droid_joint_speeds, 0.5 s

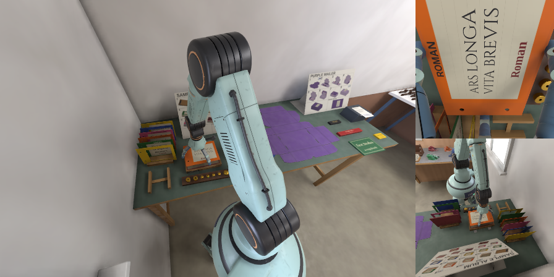R joints 15 30 120 3 24 -138, 394 -115 63, 0 -1 -100, -51 86 -1, 142, tips 0 -89 143, 79 45 142, -76 44 143. Torso joints 302. Base. Head -43 50. Camera 27 157 731, 47 -45 -76, -69 -73 0

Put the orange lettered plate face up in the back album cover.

[0.00, 0.03, 0.00, 0.00, -0.03, -0.01, 0.00, 0.002, 0.001, 0.001, -0.002, 0.002, 0.000, 0.001, -0.003, 0.001, 0.000, 0.000, 0.000, 0.000, 0.00, 0.00]
